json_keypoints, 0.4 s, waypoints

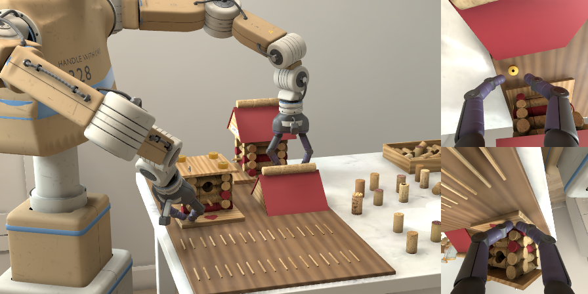R 293 36 36, 6 66 -75, -100 8 -1, 3, tips 0 -10 146, 0 10 146. L 485 348 61, 0 0 -100, -96 -29 0, 33, tips 0 25 146, 0 -24 146. Base. Camera 706 -1444 658, -21 93 -29, 98 22 -1
{"right": {"points": [285.3, -42.3, 126.0, 304.3, 35.5, 35.9, 280.9, 37.5, 35.7], "thumb": [0.0, -10.2, 146.0], "index": [0.0, 9.8, 146.2]}, "left": {"points": [484.7, 347.7, 181.2, 459.3, 340.3, 61.2, 510.1, 355.8, 61.2], "thumb": [0.0, 25.2, 145.6], "index": [0.0, -24.5, 146.2]}, "base": [0.0, 0.0, 0.000]}

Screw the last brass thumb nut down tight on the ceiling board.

{"right": {"points": [284.5, -43.7, 120.6, 304.9, 33.1, 29.6, 277.2, 35.4, 29.6], "thumb": [0.0, -13.7, 147.6], "index": [0.0, 10.0, 146.2]}, "left": {"points": [486.7, 348.0, 167.2, 461.4, 340.8, 47.2, 512.0, 356.1, 47.3], "index": [0.0, -24.3, 146.3]}, "base": [0.0, -0.1, 0.000]}
